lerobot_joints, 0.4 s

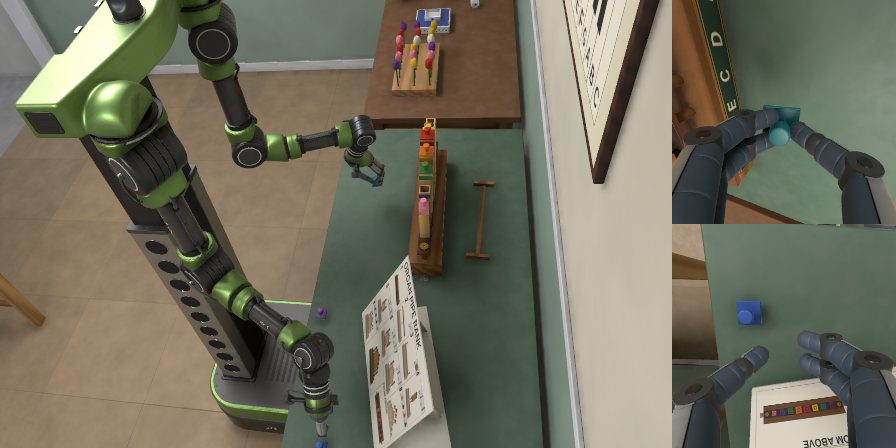R joints 31 -5 91 -33 -65 -121, 381 -460 103, -4 3 -100, -15 99 3, 26, tips 0 -22 146, 12 20 147, -12 20 147. L joints 20 -7 96 -14 -105 -26, 407 356 112, 35 6 -93, -93 13 -34, 9, tips 0 13 144, 12 -13 145, -12 -13 146. Torso joints 782. Base. Camera 695 -962 1481, -21 62 -76, 98 16 -14
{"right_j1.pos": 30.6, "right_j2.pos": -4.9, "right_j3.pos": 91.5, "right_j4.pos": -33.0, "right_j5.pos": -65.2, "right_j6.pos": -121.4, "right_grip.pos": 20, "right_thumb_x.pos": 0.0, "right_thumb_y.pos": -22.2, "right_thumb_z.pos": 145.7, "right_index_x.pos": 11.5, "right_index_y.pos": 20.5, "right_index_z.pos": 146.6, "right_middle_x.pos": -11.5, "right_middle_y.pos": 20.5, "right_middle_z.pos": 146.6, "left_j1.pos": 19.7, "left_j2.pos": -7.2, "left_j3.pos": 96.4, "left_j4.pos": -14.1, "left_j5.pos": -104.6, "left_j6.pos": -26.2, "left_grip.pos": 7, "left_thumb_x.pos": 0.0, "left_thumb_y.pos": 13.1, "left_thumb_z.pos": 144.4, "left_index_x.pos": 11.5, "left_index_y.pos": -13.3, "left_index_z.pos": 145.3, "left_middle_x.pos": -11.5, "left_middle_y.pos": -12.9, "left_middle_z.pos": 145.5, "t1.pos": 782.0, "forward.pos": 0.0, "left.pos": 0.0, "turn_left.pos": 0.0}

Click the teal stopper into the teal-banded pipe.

{"right_j1.pos": 37.7, "right_j2.pos": -3.0, "right_j3.pos": 85.3, "right_j4.pos": -35.4, "right_j5.pos": -59.1, "right_j6.pos": -117.6, "right_grip.pos": 20, "right_thumb_x.pos": 0.0, "right_thumb_y.pos": -22.5, "right_thumb_z.pos": 145.7, "right_index_x.pos": 11.5, "right_index_y.pos": 20.2, "right_index_z.pos": 146.8, "right_middle_x.pos": -11.5, "right_middle_y.pos": 20.2, "right_middle_z.pos": 146.7, "left_j1.pos": 24.5, "left_j2.pos": -4.5, "left_j3.pos": 98.4, "left_j4.pos": 0.2, "left_j5.pos": -105.9, "left_j6.pos": -0.5, "left_grip.pos": 0, "left_thumb_x.pos": 0.0, "left_thumb_y.pos": 5.2, "left_thumb_z.pos": 141.1, "left_index_x.pos": 11.5, "left_index_y.pos": -8.7, "left_index_z.pos": 143.4, "left_middle_x.pos": -11.5, "left_middle_y.pos": -7.4, "left_middle_z.pos": 143.5, "t1.pos": 782.0, "forward.pos": -0.1, "left.pos": -0.1, "turn_left.pos": 0.0}
